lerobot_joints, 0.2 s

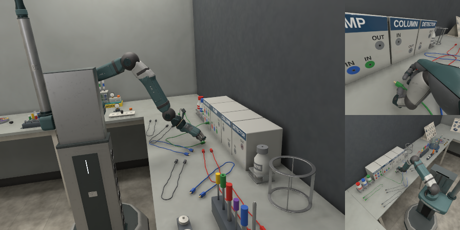R joints 109 62 93 -22 53, -124 -643 29, 34 -48 -81, -85 -52 -5, 14, tips 17 26 106, 17 68 108, 7 43 74. Torso joints 690. Base. Camera -1367 -332 588, 95 -12 -30, -15 -99 -8
{"j1.pos": 109.0, "j2.pos": 61.9, "j3.pos": 92.8, "j4.pos": -22.0, "j5.pos": 52.8, "grip.pos": 15, "thumb_x.pos": 17.2, "thumb_y.pos": 26.4, "thumb_z.pos": 106.3, "index_x.pos": 17.4, "index_y.pos": 67.5, "index_z.pos": 107.7, "middle_x.pos": 6.6, "middle_y.pos": 43.4, "middle_z.pos": 74.2, "t1.pos": 689.8, "forward.pos": 0.0, "left.pos": 0.0, "turn_left.pos": 0.0}

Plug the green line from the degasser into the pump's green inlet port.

{"j1.pos": 110.1, "j2.pos": 63.0, "j3.pos": 92.4, "j4.pos": -24.2, "j5.pos": 49.7, "grip.pos": 15, "thumb_x.pos": 17.2, "thumb_y.pos": 26.2, "thumb_z.pos": 106.3, "index_x.pos": 17.4, "index_y.pos": 67.6, "index_z.pos": 107.6, "middle_x.pos": 6.6, "middle_y.pos": 43.4, "middle_z.pos": 74.3, "t1.pos": 689.9, "forward.pos": 0.1, "left.pos": 0.0, "turn_left.pos": 0.0}
